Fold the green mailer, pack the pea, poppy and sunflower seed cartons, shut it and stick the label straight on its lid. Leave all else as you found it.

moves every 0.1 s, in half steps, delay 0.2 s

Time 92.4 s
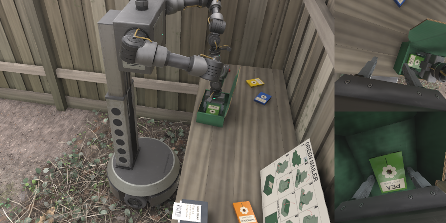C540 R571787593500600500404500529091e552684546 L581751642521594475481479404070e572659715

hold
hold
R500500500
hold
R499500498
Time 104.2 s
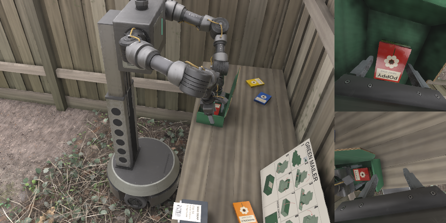C540 R562751540530594515481521404070e527654478 L571784592500600500404500529091e573676640

hold
hold
L498500501
hold
L500500503
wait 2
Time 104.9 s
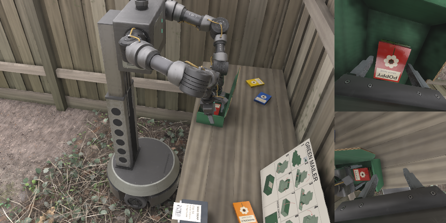C540 R562751540530594515481521404070e527654478 L571784592500600500404500529091e573676640

hold
L491448502
L485396506500496500500e519416518
L489366518498486497500
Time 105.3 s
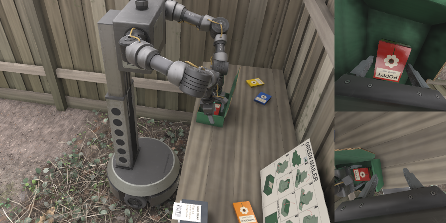C540 R562751540530594515481521404070e527654478 L571784593500600500404500529091e573676640

L496374538498472494503
L509384558497452490500
L519392576496434488500
L526398585495424486500
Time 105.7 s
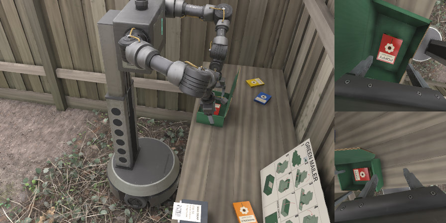C540 R562751539530594515481521404070e527654478 L570757599505600499401505512094e578655650

L532406589494422485500
L538432594490424483500e501446594
L548466601483426480504e499472608
L558504607476430478500
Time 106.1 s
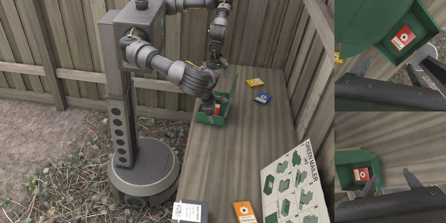C540 R562751540530594515481521404070e527654478 L576739616516599498409514461094e580643669

L567528610470434477506
L570542613468434474500
L573542610468434474500
L580540600473438478500
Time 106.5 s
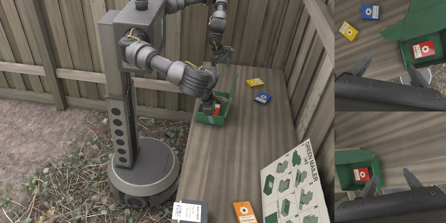C540 R562751540530594515481521404070e527654478 L586741634530595492435515426100e579645688

L589536586480444483500e472544586
L605536566487450490500e484530542
L618536551492454496503
L630536543494456499500
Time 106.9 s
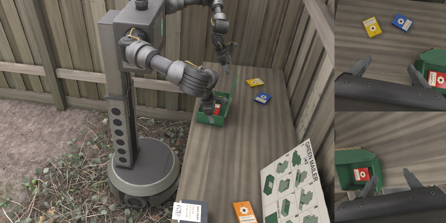C540 R562751540530594515481521404070e527654478 L603749654547588493472507404100e573656711

L628536541496456501504
L627536540496456501500
L627534540496456501500
L620534537496458498500
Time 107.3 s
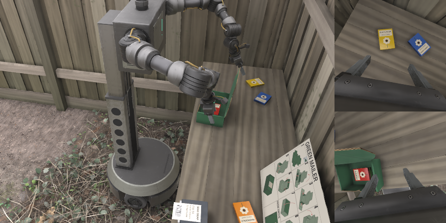C540 R562751540530594515481521404070e527654478 L631757664547588506507503400104e575664708

L614530535496462498500
L578520521497474500500
L536506505
L506500495500498500500
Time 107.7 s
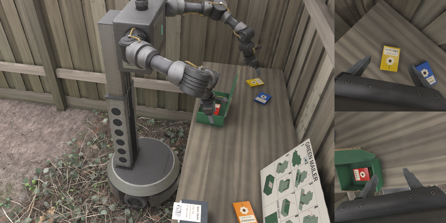C540 R562751540530594515481521404070e527654478 L652764672544588515532500405104e578672694

L499498496
hold
L500510497
L501532494
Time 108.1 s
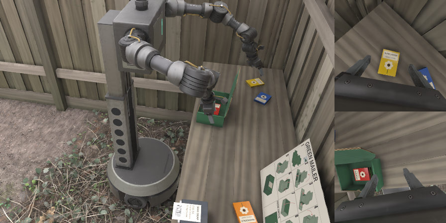C540 R562751540530594515481521404070e527654478 L653764671544588516533500406104e578672692

L501552492
L500562493500502500500
L500562493
L500562497
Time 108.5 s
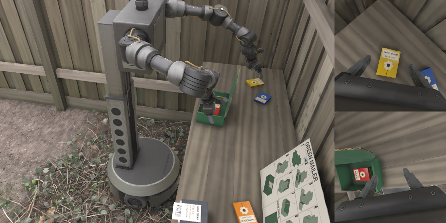C540 R562751540530594515481521404070e527654478 L653771670544588516533500406104e578676690

L500558497499500498497
L499552498
L499542498
L500522500500500500497
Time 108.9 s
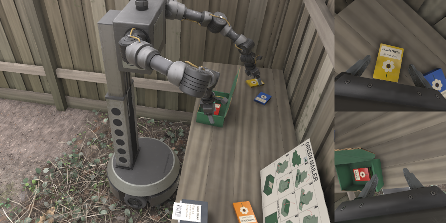C540 R562751540530594515481521404070e527654478 L653783670544588515533500405104e577685684

hold
L501498502502500499497
L500498500
L500498500500500500497
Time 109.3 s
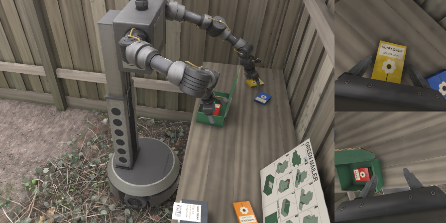C540 R562751540530594515481521404070e527654478 L653787670544588515533500405095e575690680

hold
L500500500500500500497
hold
L500500500500500500497
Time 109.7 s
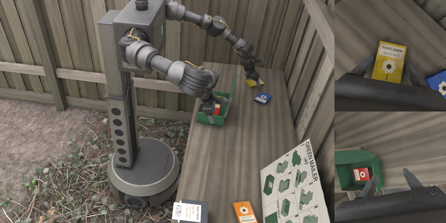C540 R562751540530594515481521404070e527654478 L653787670544588515533500405089e575690680

hold
L500500500500500500497
hold
L500500500500500500497
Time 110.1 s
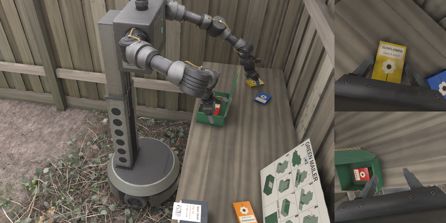C540 R562751540530594515481521404070e527654478 L653787670544588515533500405083e575690680

hold
L500498500500500500497
hold
L500500500500500500497
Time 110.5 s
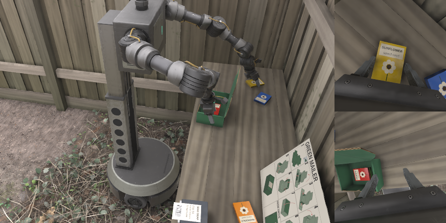C540 R562751540530594515481521404070e527654478 L653787670544588515533500405077e575690680

hold
L497500500500500500497
hold
L500500500
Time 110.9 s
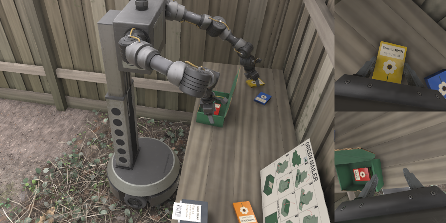C540 R562751540530594515481521404070e527654478 L653787670545588515533500405074e575690680

hold
hold
hold
L500468500e507466520
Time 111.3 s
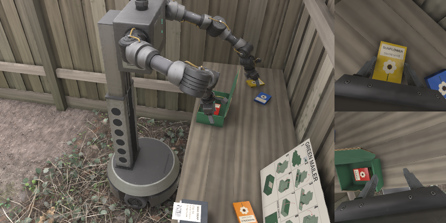C540 R562751540530594515481521404070e527654478 L653787670544588515533500405074e575690680

L500436500e515440534
L501410502
L497420500
L498444501
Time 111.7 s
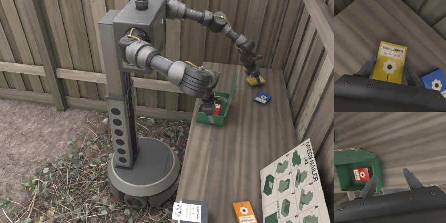C540 R562751540530594515481521404070e527654478 L653779669545588515532500405074e577684683

hold
hold
hold
hold
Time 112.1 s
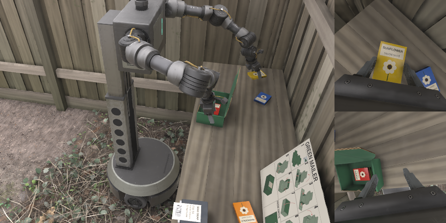C540 R562751540530594515481521404070e527654478 L653770670545588515532500405074e578676689

L500498500 B499500499
B491500492
B476500480
R494498499 L496496498 B464501469
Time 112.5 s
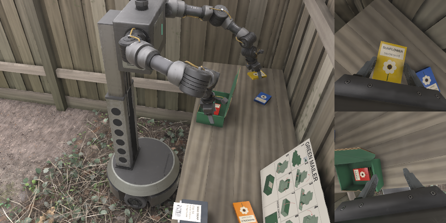C540 R561751540530594515481521404070e527654478 L653770669544588515532500405074e578676688

R486494498 B464501468
B474501477
hold
L512514503
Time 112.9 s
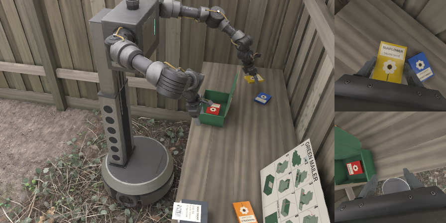C540 R539750534532594512473521406070e501654475 L642768655546588511524500403074e570676681

R522510503
hold
hold
hold
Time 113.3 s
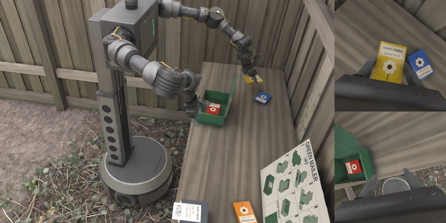C540 R543752534530595512472521406070e500654475 L644772656545589511524500403074e570676681

hold
hold
hold
hold
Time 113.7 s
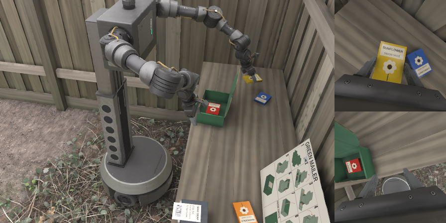C540 R540751534531594512473521406070e501654475 L642769656546588511524500403074e570676681

hold
L454476505500528507500e494478572
L414460509499556516500
L390448520499572518500
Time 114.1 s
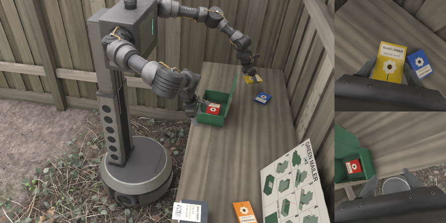C540 R541751534531594512473521406070e501654476 L642770656545588511524500403074e570676681

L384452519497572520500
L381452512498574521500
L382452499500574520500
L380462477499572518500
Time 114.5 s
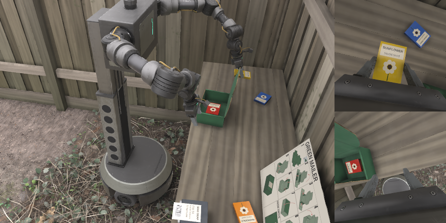C540 R541751535531594512473521406070e501654475 L622761659535593492478500403074e567666705

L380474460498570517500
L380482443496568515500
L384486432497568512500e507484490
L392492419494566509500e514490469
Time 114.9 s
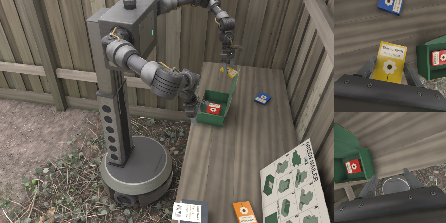C540 R541751534531594512472521406070e501654475 L599754654517596478435494424074e562659717

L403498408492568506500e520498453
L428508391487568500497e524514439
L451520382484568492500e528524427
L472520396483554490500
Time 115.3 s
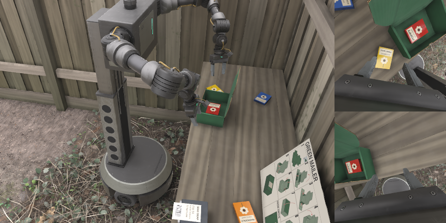C540 R541751534531594512473521406070e501654476 L579752638501596470409489460072e564657713

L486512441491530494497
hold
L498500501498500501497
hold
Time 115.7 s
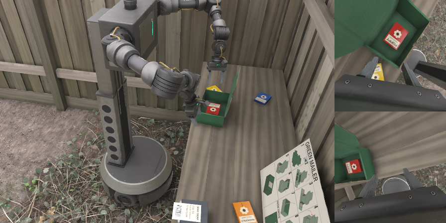C540 R541751534531594512473521406070e501654476 L574756621495593464401491491066e568661701

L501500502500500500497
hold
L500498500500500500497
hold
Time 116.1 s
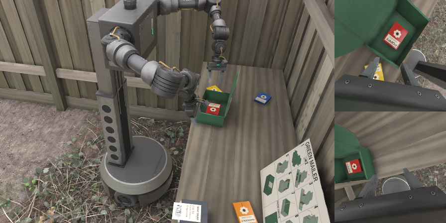C540 R541751534531594512473521406070e501654476 L574756622495593463401491491060e568661701

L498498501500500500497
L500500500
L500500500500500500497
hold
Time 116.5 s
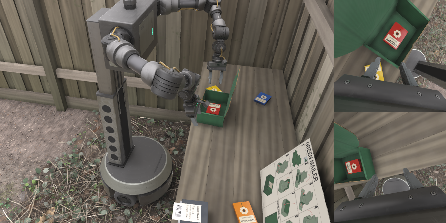C540 R541751534531594512473521406070e501654476 L574755622495593463401491491054e568661701

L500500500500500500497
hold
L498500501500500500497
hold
